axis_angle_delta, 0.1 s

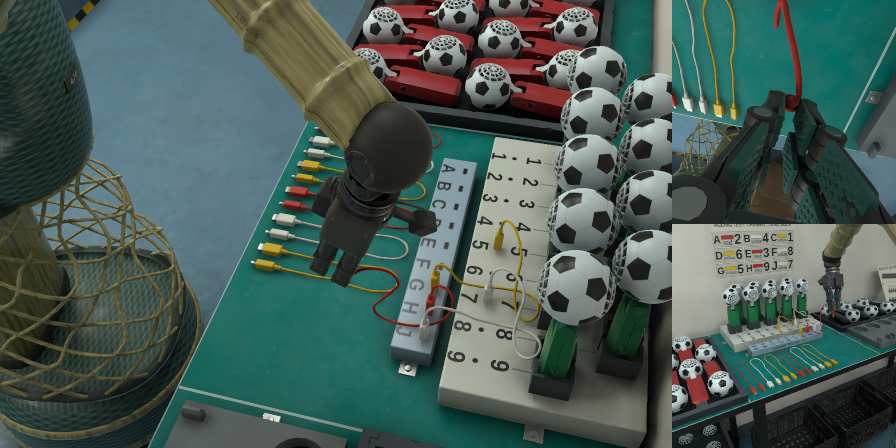R 713 -471 184, -28 17 -94, -34 -94 -7, 11. Camera 798 -1071 889, -9 68 -73, 100 8 -5

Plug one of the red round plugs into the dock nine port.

position: 3.0 -0.8 0.0; rotation: -0.37 -0.92 0.16 9.3; gripper: 0.0
